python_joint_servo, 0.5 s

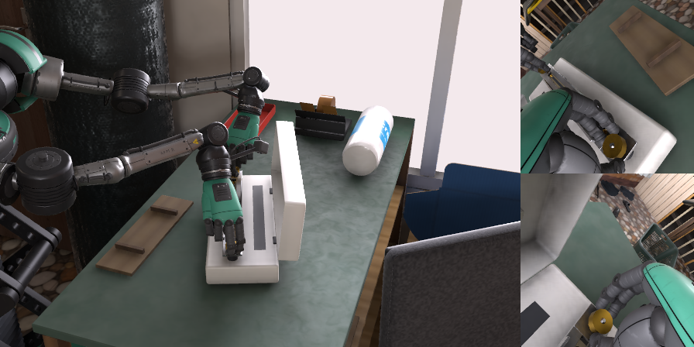R joints 92 5 -84 51 47 -104 108, 649 -93 86, -1 0 -100, 39 -92 0, 23, tips 14 26 124, 24 65 125, 6 64 125, -10 43 56, -22 42 50. L joints 76 22 -32 44 78 -106 -89, 603 215 87, -1 -1 -100, 23 97 -1, 24, tips 15 -27 124, 25 -68 126, 5 -64 126, -10 -43 56, -22 -42 51. Torso joints 221. Base. Camera 854 -1092 847, -12 85 -50, 99 14 -1
right.servo_j([1.605, 0.082, -1.467, 0.883, 0.816, -1.810, 1.889])
right.gripper.move(0.023)
right.move_thumb(0.014, 0.026, 0.124)
right.move_index(0.024, 0.065, 0.125)
right.move_middle(0.006, 0.064, 0.125)
right.move_ring(-0.010, 0.043, 0.056)
right.move_little(-0.022, 0.042, 0.050)
left.servo_j([1.319, 0.392, -0.567, 0.762, 1.363, -1.850, -1.561])
left.gripper.move(0.024)
left.move_thumb(0.015, -0.027, 0.124)
left.move_index(0.025, -0.068, 0.126)
left.move_middle(0.005, -0.064, 0.126)
left.move_ring(-0.010, -0.043, 0.056)
left.move_little(-0.022, -0.042, 0.051)
torso.move(0.221)
base.move(0.000, 0.000, 0.000)

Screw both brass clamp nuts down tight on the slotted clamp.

right.servo_j([1.600, 0.445, -1.493, 1.375, 0.848, -1.378, 1.288])
right.gripper.move(0.035)
right.move_thumb(0.014, 0.022, 0.124)
right.move_index(0.024, 0.072, 0.125)
right.move_middle(0.006, 0.071, 0.125)
right.move_ring(-0.010, 0.040, 0.063)
right.move_little(-0.021, 0.039, 0.056)
left.servo_j([0.965, 0.594, -0.422, 1.426, 1.170, -1.478, -0.575])
left.gripper.move(0.036)
left.move_thumb(0.015, -0.021, 0.124)
left.move_index(0.023, -0.073, 0.125)
left.move_middle(0.006, -0.072, 0.125)
left.move_ring(-0.010, -0.041, 0.062)
left.move_little(-0.021, -0.039, 0.057)
